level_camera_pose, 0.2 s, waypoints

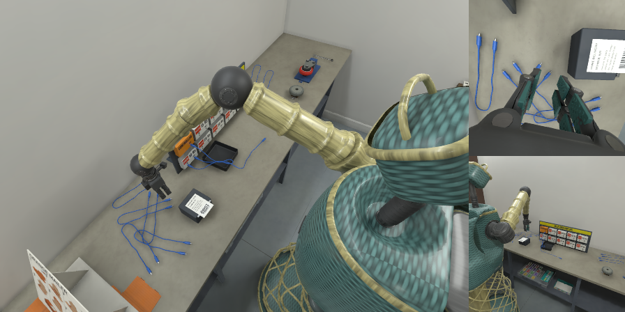R -370 961 516, 5 100 4, 68 -1 -74, 34. Base. Camera 1912, -3 81 59, 100 4 0
R408740379505600504568499426034 B500500500

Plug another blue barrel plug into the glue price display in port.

R400748371506600503548499412034
